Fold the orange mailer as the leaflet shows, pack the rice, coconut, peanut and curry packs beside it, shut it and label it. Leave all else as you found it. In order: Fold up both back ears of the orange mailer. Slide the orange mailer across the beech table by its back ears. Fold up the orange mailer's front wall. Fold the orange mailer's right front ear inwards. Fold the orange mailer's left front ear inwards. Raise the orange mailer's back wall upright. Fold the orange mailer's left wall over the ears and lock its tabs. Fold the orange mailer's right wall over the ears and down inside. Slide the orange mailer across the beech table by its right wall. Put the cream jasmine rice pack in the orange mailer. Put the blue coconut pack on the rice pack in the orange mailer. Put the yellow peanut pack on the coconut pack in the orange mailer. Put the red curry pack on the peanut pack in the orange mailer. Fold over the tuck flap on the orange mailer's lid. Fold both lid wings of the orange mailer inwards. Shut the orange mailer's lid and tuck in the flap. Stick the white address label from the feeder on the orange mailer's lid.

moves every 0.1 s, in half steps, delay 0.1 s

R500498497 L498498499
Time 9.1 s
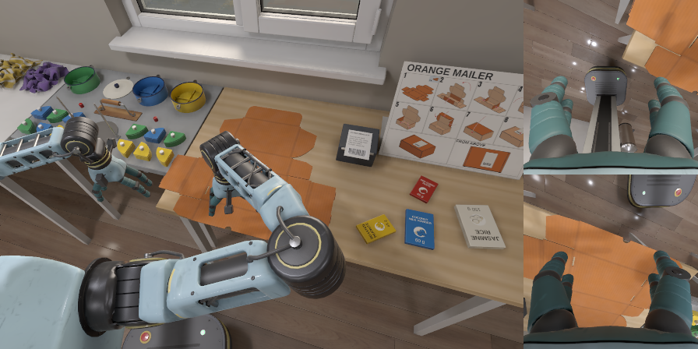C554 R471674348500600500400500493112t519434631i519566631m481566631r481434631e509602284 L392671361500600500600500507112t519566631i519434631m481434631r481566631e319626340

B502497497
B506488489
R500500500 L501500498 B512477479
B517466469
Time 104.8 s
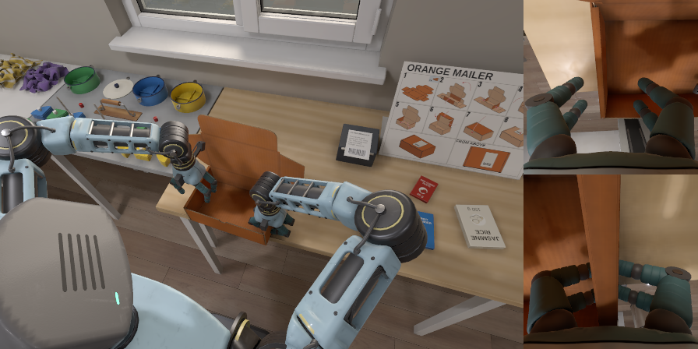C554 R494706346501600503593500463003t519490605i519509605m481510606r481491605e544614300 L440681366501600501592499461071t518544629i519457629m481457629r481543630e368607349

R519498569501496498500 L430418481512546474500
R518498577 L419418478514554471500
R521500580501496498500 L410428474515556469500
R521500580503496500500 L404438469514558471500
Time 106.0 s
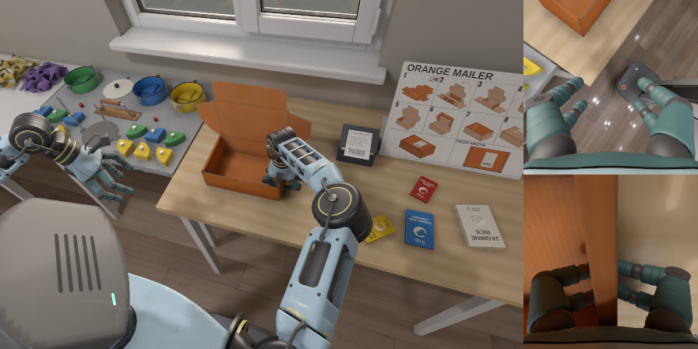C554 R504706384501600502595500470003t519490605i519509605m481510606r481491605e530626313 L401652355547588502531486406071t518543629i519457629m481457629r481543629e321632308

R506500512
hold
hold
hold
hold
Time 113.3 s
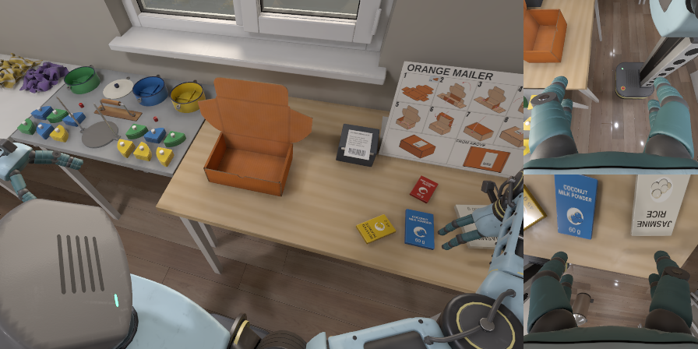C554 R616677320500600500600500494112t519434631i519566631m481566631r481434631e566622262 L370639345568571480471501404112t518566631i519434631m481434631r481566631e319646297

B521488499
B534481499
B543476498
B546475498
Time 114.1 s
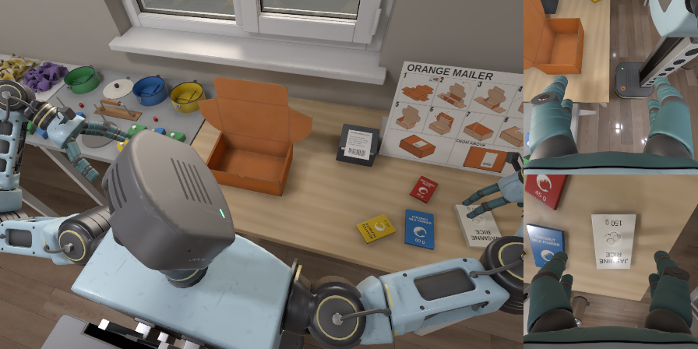C554 R640678342500600500600500493112t519434631i519566631m481566631r481434631e589622283 L395639368567571479470500404112t518566631i519434631m481434631r481566631e343646319

hold
hold
hold
hold
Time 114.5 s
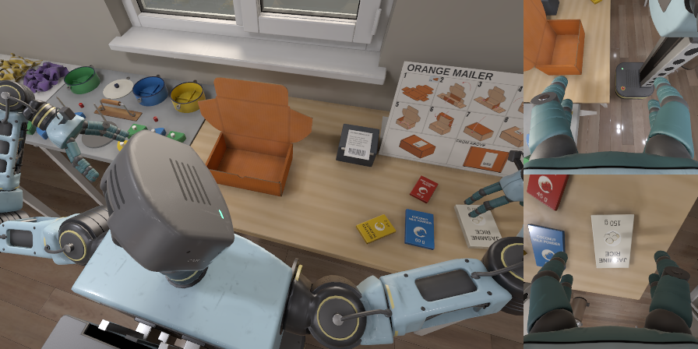C554 R639677341500600500600500493112t519434631i519566631m481566631r481434631e589622283 L394639367568571480471501404112t518566631i519434631m481434631r481566631e343646319

hold
hold
L496498495500500500500
hold
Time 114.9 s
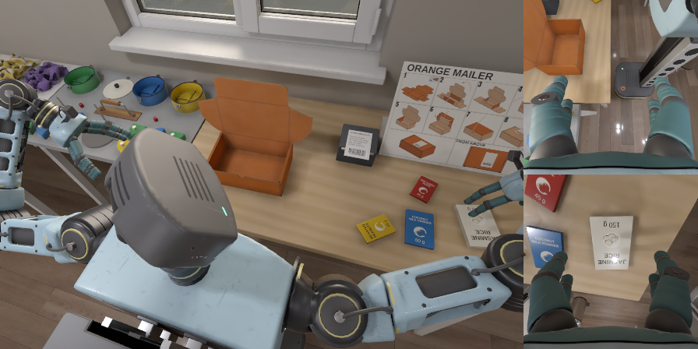C554 R640677341500600500600500493112t519434631i519566631m481566631r481434631e589622284 L394639368568571479471500404112t518566631i519434631m481434631r481566631e343646320

hold
hold
hold
R500532497t500502500i500498500m500498500r500502500 Lt500498500i500502500m500503500r500498500
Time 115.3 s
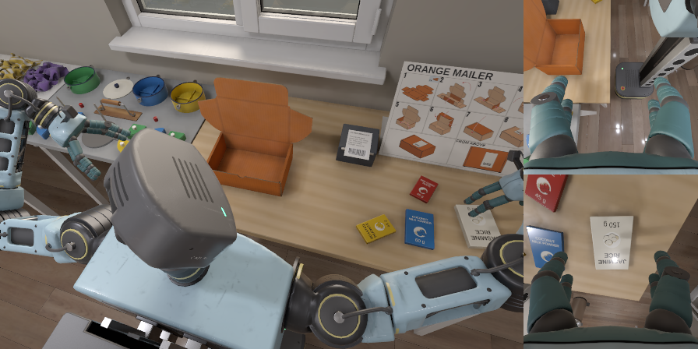C554 R640678341500600500600500493112t519434631i519566631m481566631r481434631e589622284 L394639368568571479471500404112t518566631i519434631m481434631r481566631e343646320

R501566498t500504501i500494501m500494502r500506502 Lt500488500i500512500m500512500r500488500
R503590500t500501500i500499500m500499500r500501500 Lt500488500m500512500
R503592500i500500499r500501500 Lt500489500i500511500m500511500r500490500
R501580498m500501499 Lt500489499i500510499m500510499r500490499
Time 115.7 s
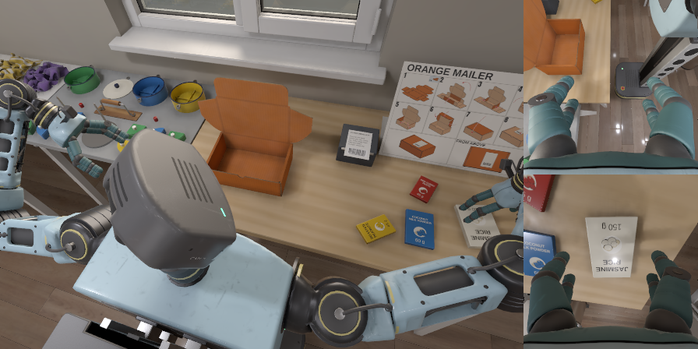C554 R640690342500600500600500493111t519436631i519564632m481564631r481436631e589626285 L394639368568571479471500404092t518554631i519445632m481445632r481555632e343646320

R500564497 Lt500489500i500511500m500510500r500490500
R500554497 Lt500488500i500511500m500511500r500490500
R500548497 Lt500487500i500512500m500511500r500489500
R500532497 Lt500488500i500511500m500511500r500489500
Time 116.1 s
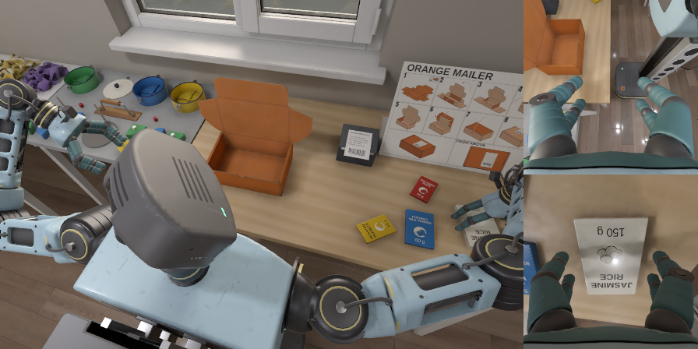C554 R640701342500600500600500493112t519436631i519564631m481564631r481437631e589629287 L394639368568571479471500404066t518540631i519457631m481457631r481544632e343646320

Lt500488500i500511500m500511500r500489500
Lt500490500i500512500m500511500r500489500
Rt500505500i500494500m500494500r500505500 Lt500495500i500511500m500511500r500488500
Lt500496500i500505500m500505500r500494500
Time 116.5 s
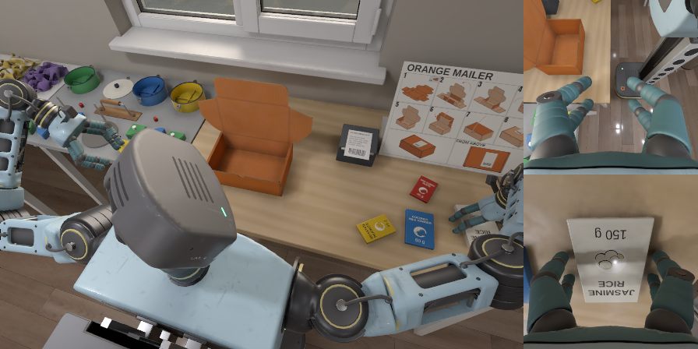C554 R640703341500600500600500493110t519437631i519563631m481563631r481437631e589630287 L394639368568571479471500404041t518527631i519470631m481469632r481531632e343646320

Rt500505500i500494500m500494500 Li500504500m500505500r500495500
Rt500505500i500494500m500495500r500504500 Lt500495499i500507498m500506498r500494498
Rt500505500i500494500m500494500r500504500 Lt500499500i500502499m500502499r500498499
Rt500505500i500494500m500495500r500504500 Lm500501500
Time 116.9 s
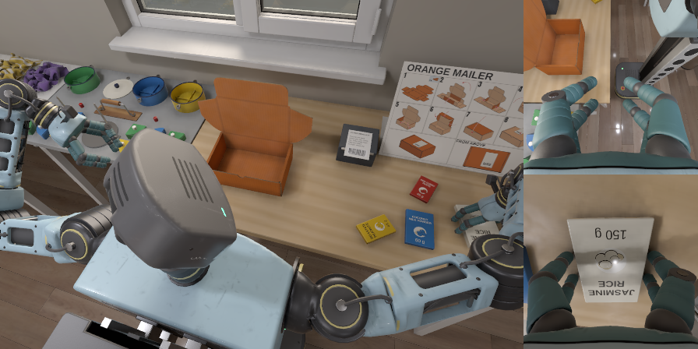C554 R640703341500600500600500493095t519444631i519555631m481555631r481443631e589630287 L394639368568571479471500404031t518524631i519476631m481475631r481525631e343646320

Rt500505500i500494500m500495500r500504500 Lt500502500
Rt500505500i500494500m500494500r500504500 Lt500501500
R498500499t500505500i500494500m500494500r500504500
Rt500499500i500499500m500499500r500504499
Rt500503501i500494501m500495501r500504501
Rt500510501i500484501m500484501r500513501
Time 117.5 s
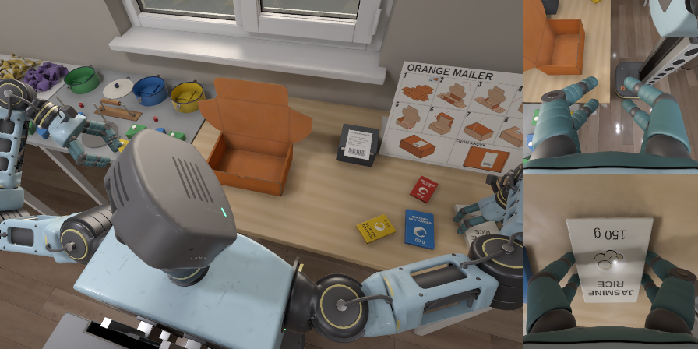C554 R640703341500600500600500493088t519448631i519551630m481552631r481448631e589630287 L394639368568571479471500404034t518525631i519475630m481474631r481526631e343646320

Rt500517500i500474500m500474500r500522501
Rt500519500i500472499m500472499r500526500
Ri500472499
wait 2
R498468499
R498436499
R494400498500504500500
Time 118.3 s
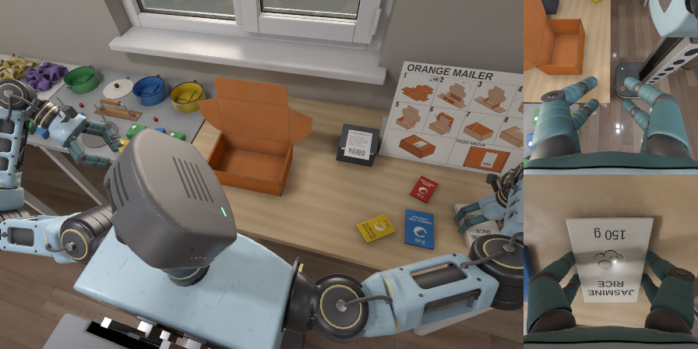C554 R640699342500600500600500493084t519450631i519550631m481550631r481449631e589629286 L394639368568571479471500404034t518525631i519475630m481474631r481526631e343646320

R482384497500510500500
R455388497500522500500
R427408499500532500500
R397438499499538502500e502488440
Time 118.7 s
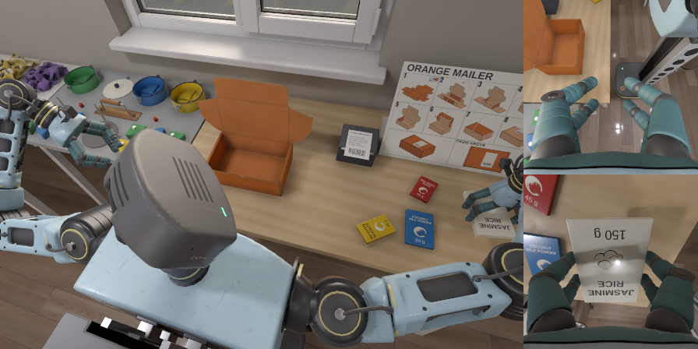C554 R634681342501600501599499483084t519450631i519550631m481550631r481449631e590624278 L394639368568571479470500404034t518525631i519475630m481474631r481526631e343646320

R378464500499540502500
R367482499499542502500
R362492499499542502500
R361496498500540503500
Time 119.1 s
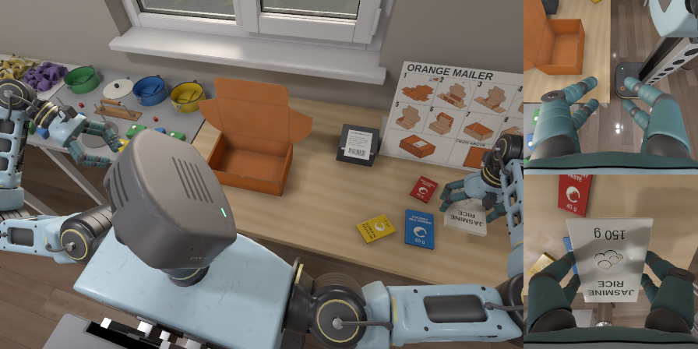C554 R613677342501600500592499460084t519450631i519550631m481550631r481449631e590625269 L394639368568571479470500404034t518525631i519475630m481474631r481526631e343646320

R361498498500540503500
R361500498500540503500
R361500498499542504500
R361500498499540504500
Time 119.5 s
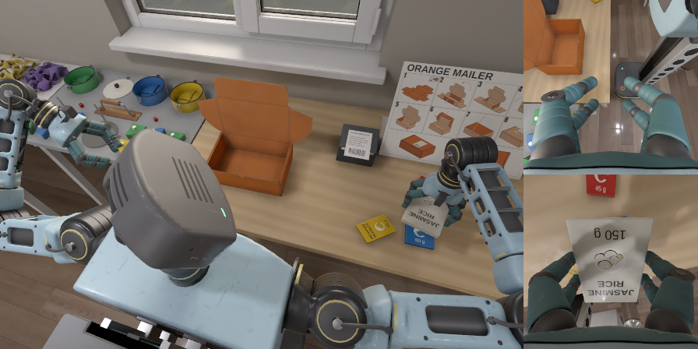C554 R590677342502600501580499440084t519450631i519550631m481550631r481449631e590627266 L394639368567571479470500404034t518525631i519475630m481474631r481526631e343646320

R361500498499540504500
R362498499500540503500e499474529
R361500500500542503500e498468543
R362498503500542503500
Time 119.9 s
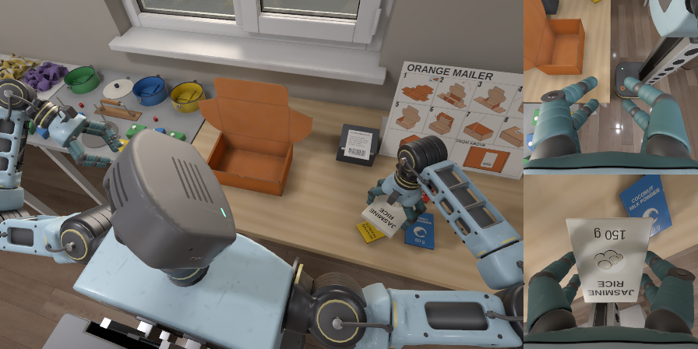C554 R567677343501600501563500423084t519450631i519550631m481550631r481449631e590624270 L394639368567571479471500404034t518525631i519475630m481474631r481526631e343646320

R363500509499540502500
R365500523499540504500
R370500536499540504500
R376500555500540503500e460444622
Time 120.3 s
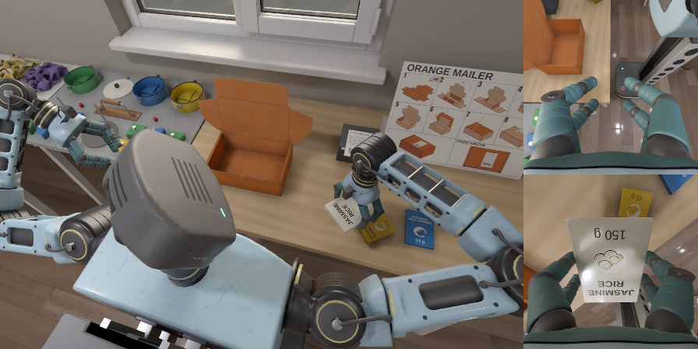C554 R544677347501600500543499410084t519450631i519550631m481550631r481449631e588616284 L394639368567571479471500404034t518525631i519475630m481474631r481526631e343646320

R383500568500540503500e444444628
R391500582500542503500
R396500588500542503500
R398498592503540502500
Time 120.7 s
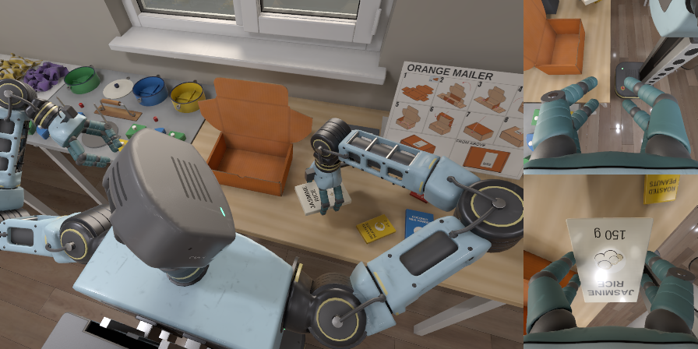C554 R526677360501600499520499402084t519450631i519550631m481550631r481449631e577608306 L394639368568571479471500404034t518525631i519475630m481474631r481526631e343646320

R398498592503540502500
R398500592503540502500
R398500592503540502500
R398500592503540502500
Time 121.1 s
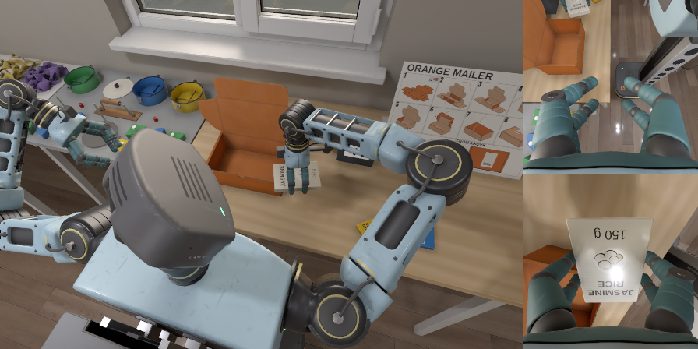C554 R509677376501600499497499400084t519450631i519550631m481550631r481449631e562607324 L394639368567571479471500404034t518525631i519475630m481474631r481526631e343646320

R398500592503540502500
R397500591503536502500
R398504586503528502500
R396514575
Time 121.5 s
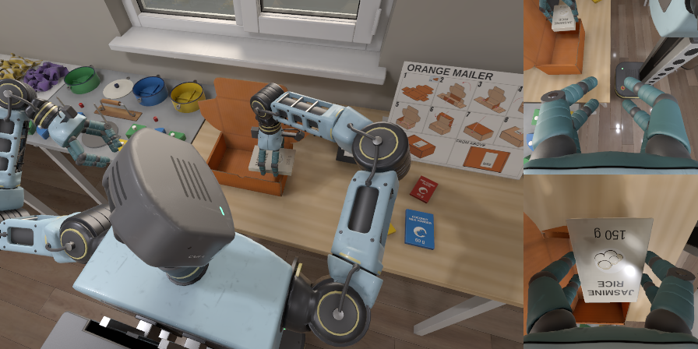C554 R492677392501600499476499403084t519450631i519550631m481550631r481449631e542610336 L394639368567571479471500404034t518525631i519475630m481474631r481526631e343646320

R399528560
R429554537
R463578517503502500500
R488594503
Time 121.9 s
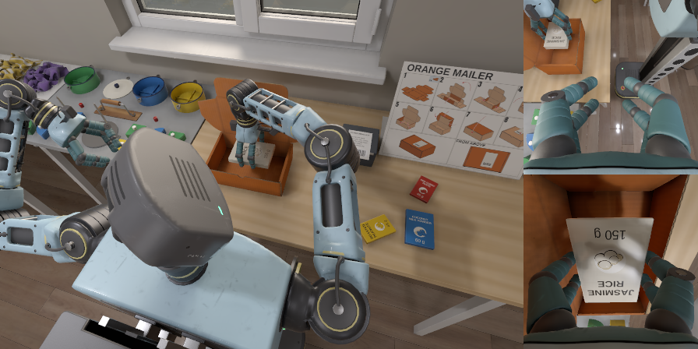C554 R479685400501600499473499404084t519450631i519550631m481550631r481449631e526618341 L393639368568571479471500404034t518525631i519475630m481474631r481526631e343646320

R498596499
R500582497
R500562497
R500536497
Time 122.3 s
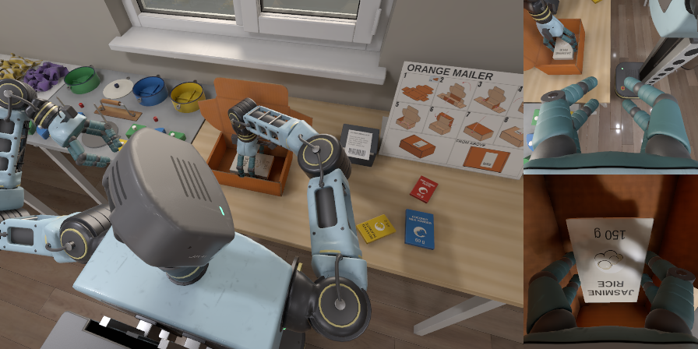C554 R479699401501600499472500404084t519450631i519550631m481550631r481449631e524626342 L394639368568571479471500404034t518525631i519475630m481474631r481526631e343646320

R501516496502500501500
R502504497
hold
hold
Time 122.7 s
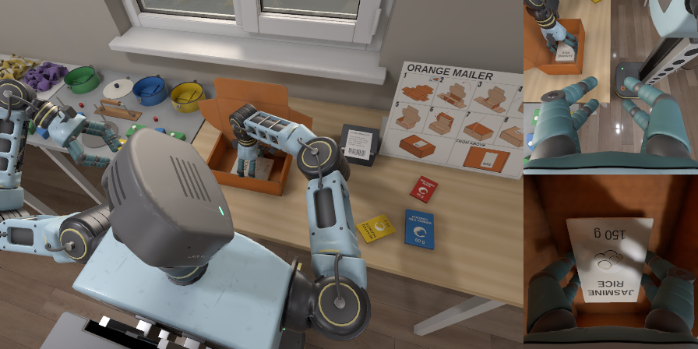C554 R479702400500600500472500404084t519450631i519550631m481550631r481449631e525627342 L394639368568571479471500404034t518525631i519475630m481474631r481526631e343646320

hold
hold
hold
R504498495
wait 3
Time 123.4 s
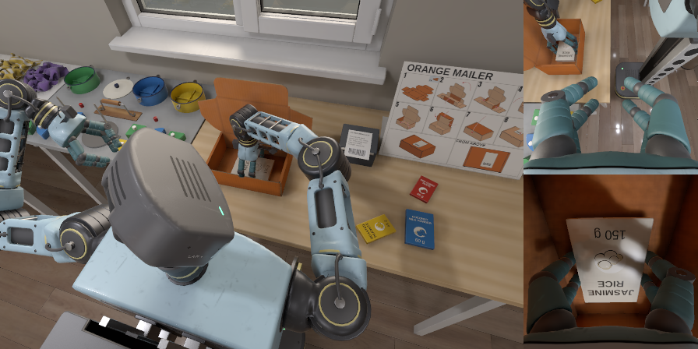C554 R479702400500600500472500404084t519450631i519550631m481550631r481449631e525627342 L394639368568571479471500404034t518525631i519475630m481474631r481526631e343646320

hold
Rt500509501i500486501m500486501r500513501
Rt500499500i500499500m500499500r500499500
Rt500498500i500502500m500502500r500498500
Rt500496500i500504500m500504500r500496500
Rt500493500i500509500m500508500r500493500
Rr500493500
Ri500505500r500497500
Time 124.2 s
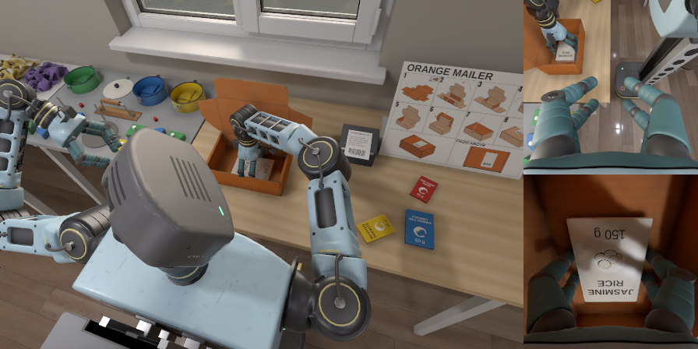C554 R479702400500600500472500404097t519443631i519556631m481556631r481443631e525627342 L394639368568571479471500404034t518525631i519475630m481474631r481526631e343646320

Rt500499500i500501500m500502500
R501476498t500501500e496484499
R501436498
R502398497t500506500i500494500m500495500r500504500
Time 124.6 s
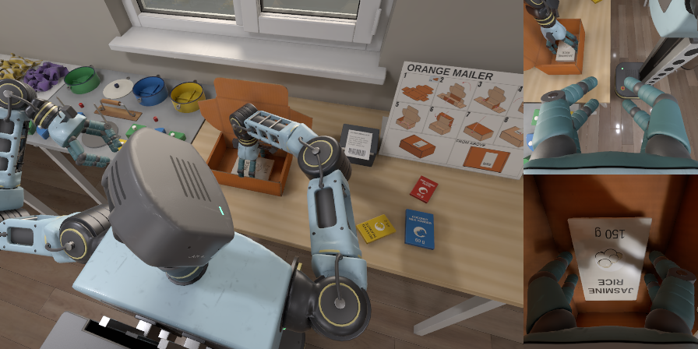C554 R479700400500600500472500404102t519441631i519559631m481559631r481442631e525626342 L394639368568571479471500404034t518525631i519475630m481474631r481526631e343646320

R501376496
R522386484500498500500t500505500m500495500r500504500
R559418466500496500500t500501500i500499500m500499500r500501500
R591452443500488500500t500507501i500490501m500490501r500509501
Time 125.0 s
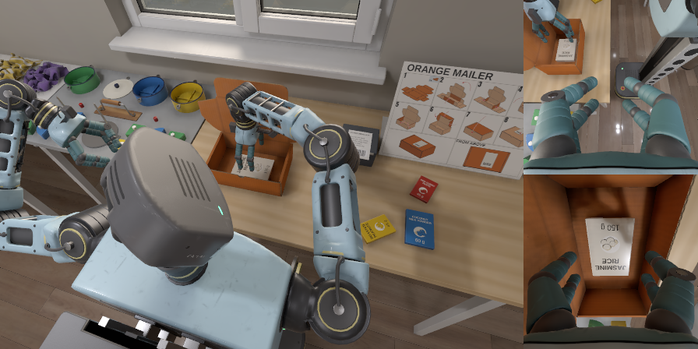C554 R482680398500600501473501404090t519447631i519554631m481554631r481446631e531614340 L393639368568571479471500404034t518525631i519475630m481474631r481526631e343646320

R607476425497474500500t500501500i500499500m500498500r500502500
R608488410497462500500t500506501i500491501m500492501r500507501
R604494405497454500500t500498499i500503499m500502499r500498499
R602498401498452499500e610482427
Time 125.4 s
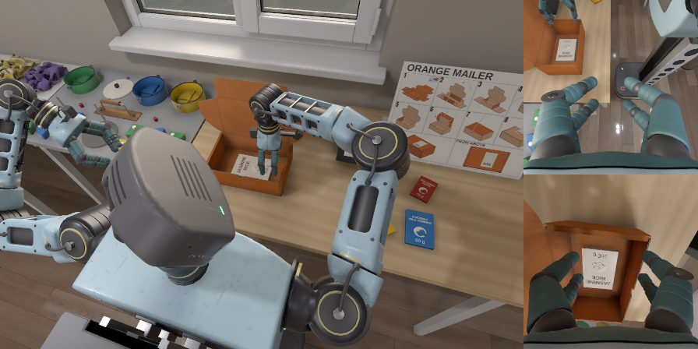C554 R500677385500600501491501400080t519451632i519548632m481548632r481451632e553608331 L394639368568571479471500404034t518525631i519475630m481474631r481526631e343646320

R600500400498450499500
R601500398497448498500t500498500i500502500m500502500
R601500398496448499500
R603500399496448499500
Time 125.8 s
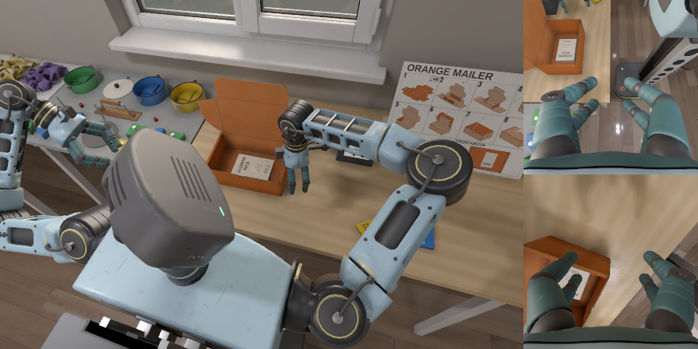C554 R514676371500600502517502402087t519448631i519552631m481552631r481448631e566606320 L394639368568571479471500404034t518525631i519475630m481474631r481526631e343646320

R602502401497450500500
R604502405498450499500
R607502407498450499500
R614500418497448498500e551544372
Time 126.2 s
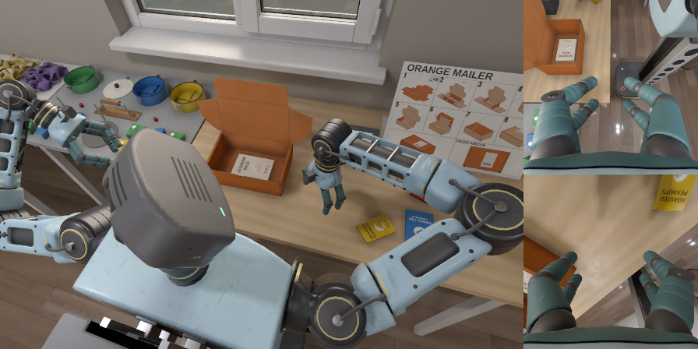C554 R534676353499600502548502413088t519448631i519552631m481552631r481448631e584613295 L394639368568571479471500404034t518525631i519475630m481474631r481526631e343646320

R621502430497448498500e537550378
R628502447497448498500e524550389
R632504465497448498500
R637502479498450499500
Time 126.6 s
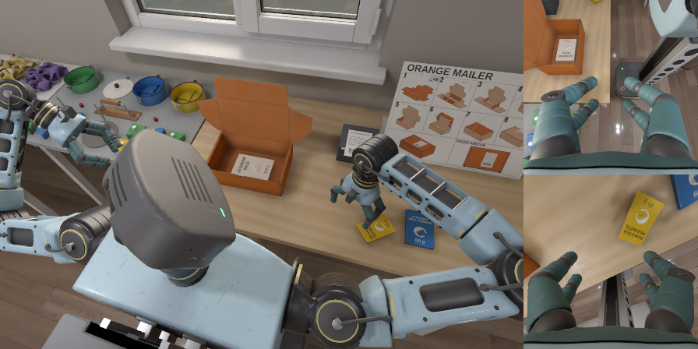C554 R555677343499600501573501431088t519448631i519552631m481552631r481448631e590621275 L394639368568571479471500404034t518525631i519475630m481474631r481526631e343646320

R641502486500450497500
R641502489500450497500
R642504492500448497500
R637504491500454497500
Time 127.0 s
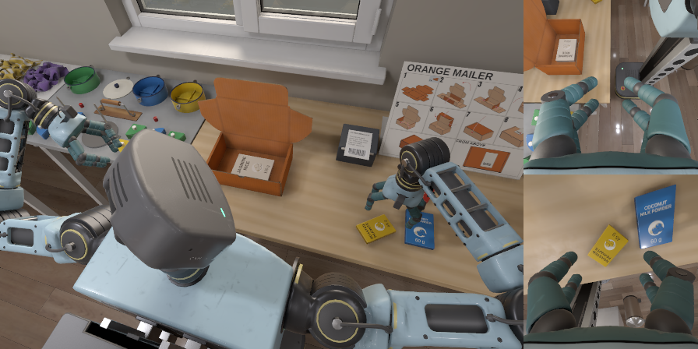C554 R578677342499600501590501455088t519448631i519552631m481552631r481448631e590627266 L394639368568571479471500404034t518525631i519475630m481474631r481526631e343646320

R632502492500466497500
R606502493500478497500
R574502494500488497500
R540502497
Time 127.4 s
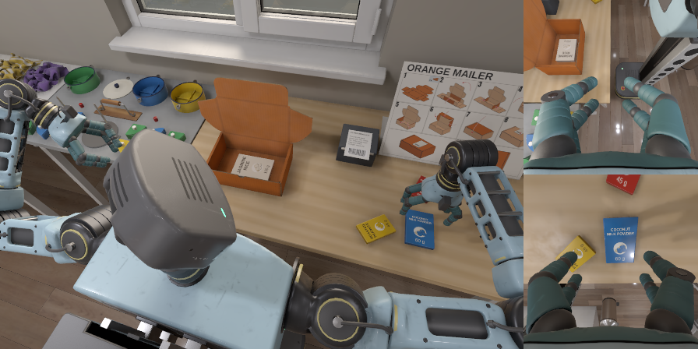C554 R597677341499600500596501471088t519448631i519552631m481552631r481448631e590628265 L394639368568571479471500404034t518525631i519475630m481474631r481526631e343646320

R517500497
R507500498500498497500
hold
hold
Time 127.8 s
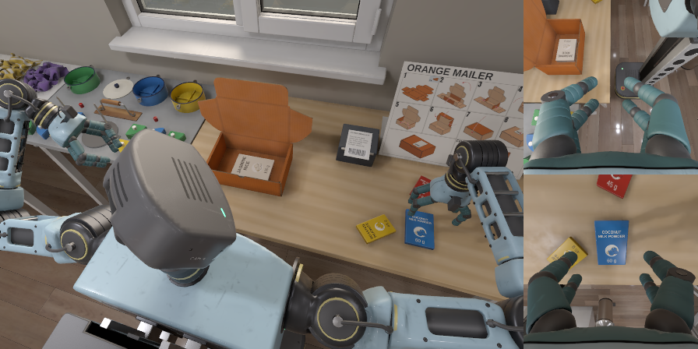C554 R599677341500600500596500472088t519448631i519552631m481552631r481448631e590628265 L394639368568571479471500404034t518525631i519475630m481474631r481526631e343646320

hold
hold
R498498499
hold
R496498499
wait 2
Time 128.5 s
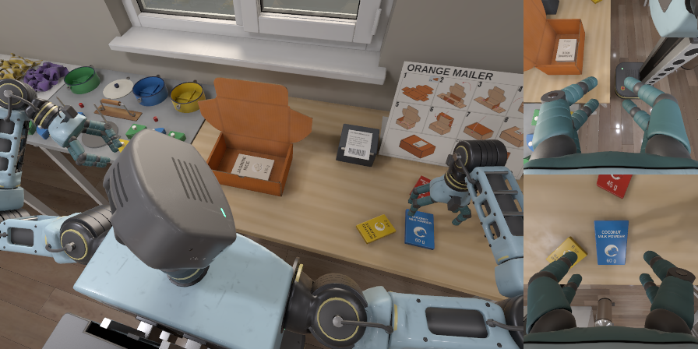C554 R599677341500600500596500472088t519448631i519552631m481552631r481448631e590628265 L394639368568571479471500404034t518525631i519475630m481474631r481526631e343646320

hold
hold
R500532500
R500566500
R501590498
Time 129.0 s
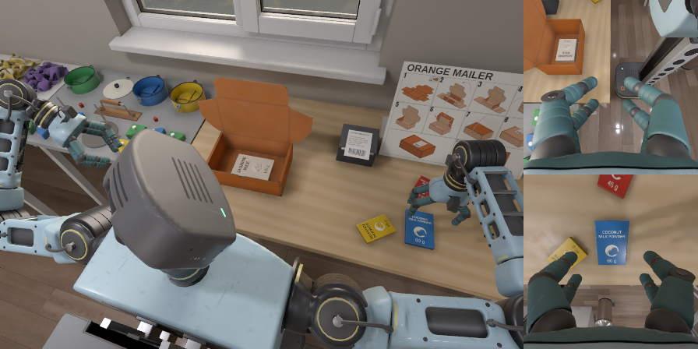C554 R599680341500600500596500472088t519448631i519552631m481552631r481448631e590628265 L394639368568571479471500404034t518525631i519475630m481474631r481526631e343646320

R501592498
R501580498
R501566498
R500556497
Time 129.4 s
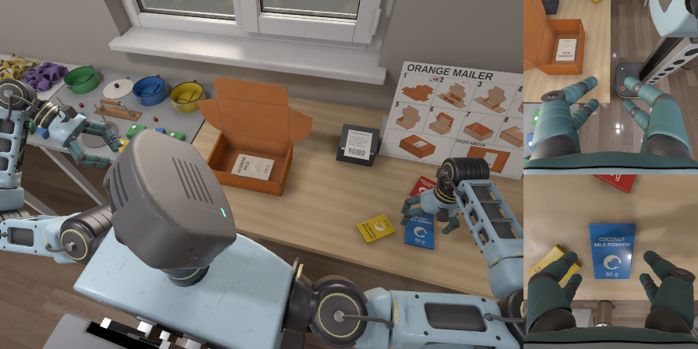C554 R599695341500600499596500472088t519448631i519552631m481552631r481448631e590630266 L394639368568571479471500404034t518525631i519475630m481474631r481526631e343646320

R498548499
R498532499
R500516497
hold
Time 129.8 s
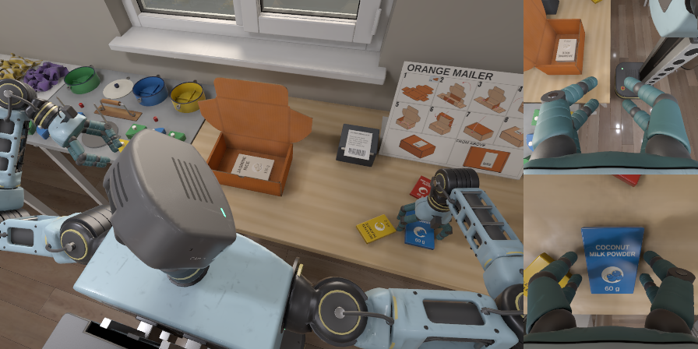C554 R599703341500600500596500472088t519448631i519552631m481552631r481448631e590631267 L394639368568571479471500404034t518525631i519475630m481474631r481526631e343646320

Rt500506500i500495500m500496500r500505500
hold
Ri500495500m500495500r500505500
Rt500505500i500495500m500495500r500505500
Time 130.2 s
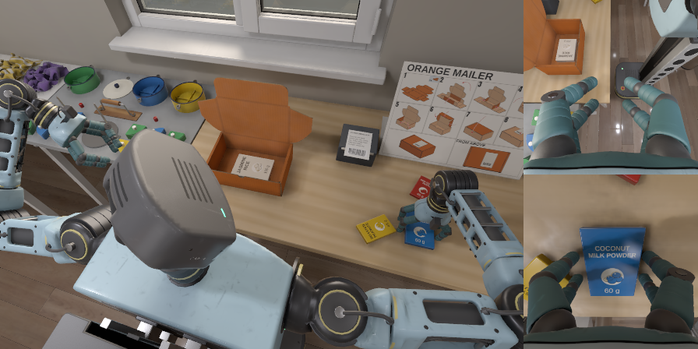C554 R599703341500600500596500472079t519453631i519548631m481549631r481451631e590631267 L394639368568571479471500404034t518525631i519475630m481474631r481526631e343646320

Rt500506500i500495500m500495500r500505500
Ri500495500m500495500r500505500
Rt500501500i500499500m500495500r500505500
Rm500501500r500505500
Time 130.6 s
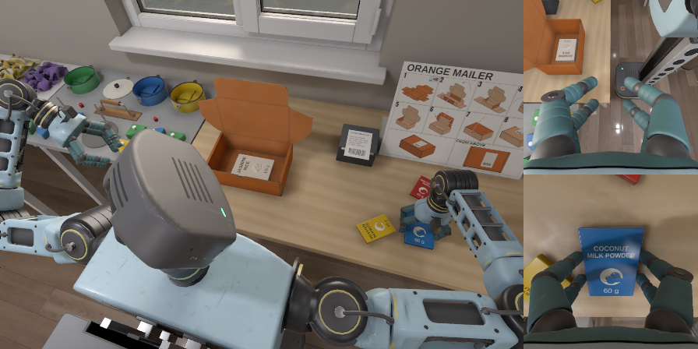C554 R599703341500600500596500472073t519456631i519546631m481546631r481457631e590631267 L394639368568571479471500404034t518525631i519475630m481474631r481526631e343646320

Rt500504500i500494500m500495500r500506500
Rt500511500i500484500m500485500r500515500
Rt500517499i500474498m500474498r500523498
Rt500517498i500473497m500473497r500525497
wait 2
R498470499
R498438499500502500500
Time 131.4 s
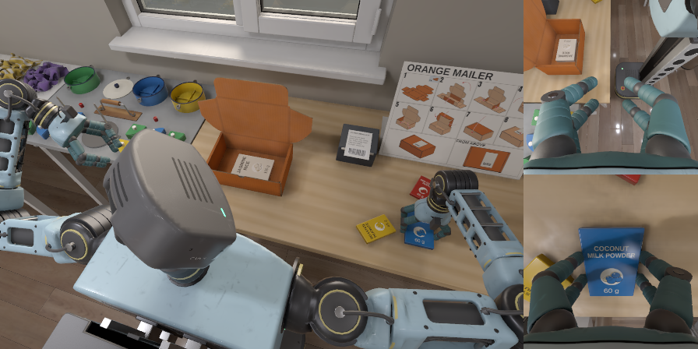C554 R599702341500600500596500472069t519459631i519544631m481544631r481458631e590631267 L394639368568571479471500404034t518525631i519475630m481474631r481526631e343646320

R493402500500508500500
R483386500500516500500
R456390500500528500500
R428408500500538500500
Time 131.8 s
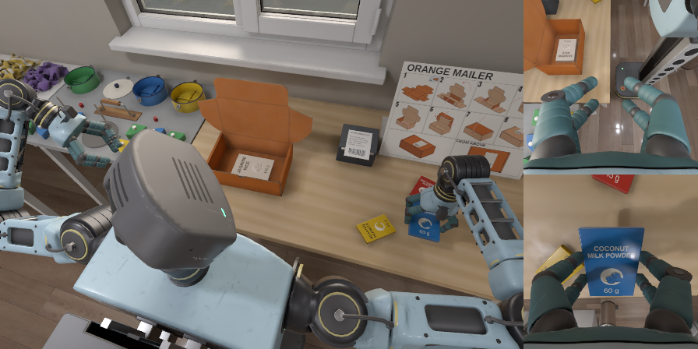C554 R596685341500600501593500464069t519459631i519544631m481544631r481458631e590629265 L394639368568571479471500404034t518525631i519475630m481474631r481526631e343646320

R398438500499544502500
R378464500499544502500
R367484502499544502500e500480524
R363494501499544502500e501476536
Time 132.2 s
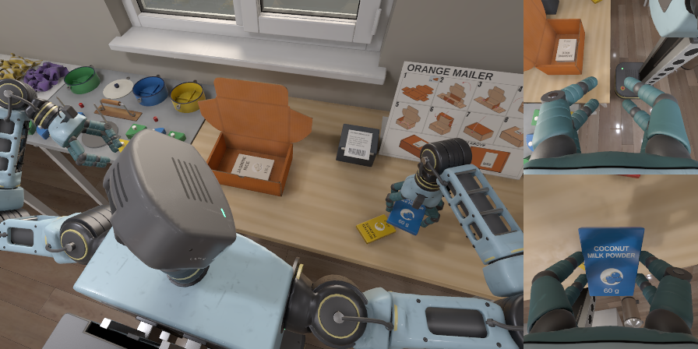C554 R578677342501600500582500442069t519459631i519544631m481544631r481458631e590628266 L394639368568571479471500404034t518525631i519475630m481474631r481526631e343646320

R362498503499546502500e500468547
R362500506499546502500
R363500514500546503500
R366500524500546503500
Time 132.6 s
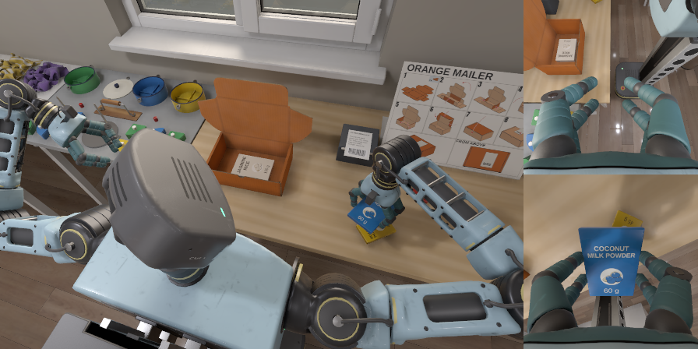C554 R558676343501600500566499425069t519459631i519544631m481544631r481458631e590623273 L394639368568571479471500404034t518525631i519475630m481474631r481526631e343646320

R372500540500544503500e474448610
R377500556500544503500
R385500572500544503500
R391500582500546503500
